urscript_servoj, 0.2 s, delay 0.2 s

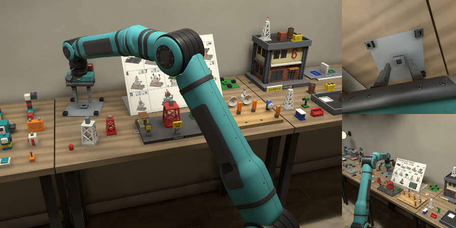R joints -36 32 74 0 73 48, 791 526 41, 1 0 -100, 20 98 0, 46. Camera -605 434 707, 86 -18 -48, -20 -98 0
servoj([-0.6253, 0.5628, 1.2879, -0.0059, 1.2816, 0.8308])
rq_move(148)

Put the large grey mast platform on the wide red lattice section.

servoj([-0.6249, 0.5660, 1.2954, -0.0058, 1.2697, 0.8303])
